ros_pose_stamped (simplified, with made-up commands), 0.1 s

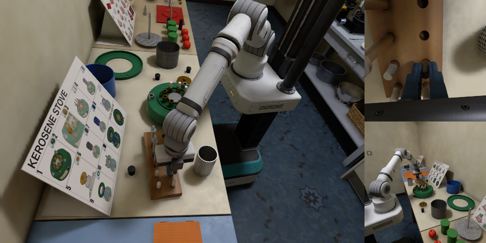R 541 477 55, 0 0 -100, -100 0 0, 10. Base. Camera 683 846 722, -25 -63 -73, -96 23 13
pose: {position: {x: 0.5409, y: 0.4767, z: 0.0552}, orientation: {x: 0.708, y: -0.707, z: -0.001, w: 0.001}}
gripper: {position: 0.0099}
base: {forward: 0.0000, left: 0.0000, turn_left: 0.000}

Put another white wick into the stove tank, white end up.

pose: {position: {x: 0.5411, y: 0.4768, z: 0.0712}, orientation: {x: 0.708, y: -0.707, z: -0.001, w: 0.000}}
gripper: {position: 0.0000}
